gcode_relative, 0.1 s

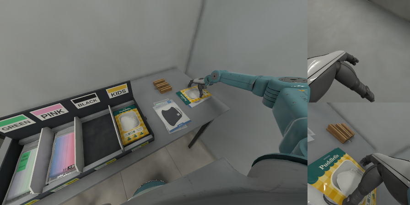R 571 -514 37, 1 0 -100, 100 7 1, 96, tips 15 -19 119, 22 113 120, 4 113 121. L 207 298 752, 83 -50 24, -45 -86 -24, 96, tips 15 12 123, 21 -106 124, 4 -106 125. Base. Head -20 48. Camera 131 -27 554, 63 -23 -74, -34 -94 0

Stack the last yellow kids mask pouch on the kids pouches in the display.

T1 G91 G1 X0.3 Y-0.1 Z-4.6
